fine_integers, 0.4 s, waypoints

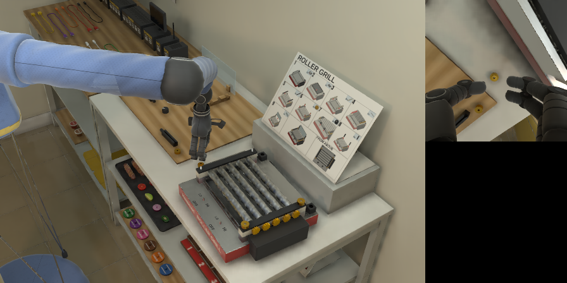R 703 -405 958, 0 0 -100, -80 -60 0, 36, tips 0 -30 159, 15 28 160, -15 29 160. Base. Camera -151 -1535 2160, 48 61 -63, 78 -62 0
70264,-40516,95848,-28093,13994,-26,3596,0,-2995,15877,1517,2813,15988,-1517,2889,16020,0,0,0

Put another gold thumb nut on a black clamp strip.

70295,-39382,88081,-28083,14085,83,3594,0,-2983,15883,1517,2767,15946,-1517,2868,16038,-1,-1,-6
